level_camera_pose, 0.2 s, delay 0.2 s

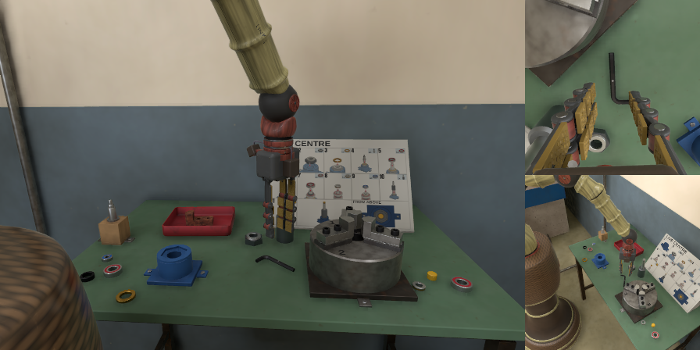R 32 313 664, 0 100 1, -70 1 -72, 41. Base. Camera 1168, 0 28 96, 100 1 0
R508578416500600501430501428041 B500500500

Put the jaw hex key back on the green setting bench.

R508569416500600501430501428070
